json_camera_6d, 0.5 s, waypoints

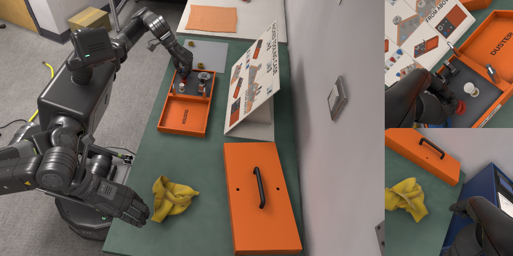R -180 212 751, 0 64 77, 99 13 -10, 96, tips 15 -12 123, 21 106 124, 4 106 125, -13 107 122, -28 104 102. L -42 -230 1237, 0 65 76, -91 -31 27, 0, tips 15 -43 124, 23 -49 125, 6 -49 125, -10 -41 61, -21 -39 56. Base. Camera 862, 0 -64 -77
{"right": {"position": [-0.180, 0.212, 0.751], "rotation": [0.165, -0.756, 0.633, 0.986, 0.128, -0.104], "gripper": 0.096, "thumb": [0.015, -0.012, 0.123], "index": [0.021, 0.106, 0.124], "middle": [0.004, 0.106, 0.125], "ring": [-0.013, 0.107, 0.122], "little": [-0.028, 0.104, 0.102]}, "left": {"position": [-0.042, -0.230, 1.237], "rotation": [-0.417, 0.693, -0.589, -0.909, -0.314, 0.274], "gripper": 0.000, "thumb": [0.015, -0.043, 0.124], "index": [0.023, -0.049, 0.125], "middle": [0.006, -0.049, 0.125], "ring": [-0.010, -0.041, 0.061], "little": [-0.021, -0.039, 0.056]}, "base": [0.000, 0.000, 0.000]}

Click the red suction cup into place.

{"right": {"position": [-0.177, 0.212, 0.752], "rotation": [0.165, -0.755, 0.634, 0.986, 0.130, -0.101], "gripper": 0.096, "thumb": [0.015, -0.012, 0.123], "index": [0.021, 0.106, 0.124], "middle": [0.004, 0.106, 0.125], "ring": [-0.013, 0.107, 0.122], "little": [-0.028, 0.104, 0.102]}, "left": {"position": [-0.038, -0.251, 1.242], "rotation": [-0.417, 0.695, -0.586, -0.909, -0.323, 0.263], "gripper": 0.000, "thumb": [0.017, -0.059, 0.117], "index": [0.021, -0.042, 0.122], "middle": [0.006, -0.042, 0.121], "ring": [-0.010, -0.042, 0.060], "little": [-0.021, -0.040, 0.055]}, "base": [0.000, 0.000, 0.000]}
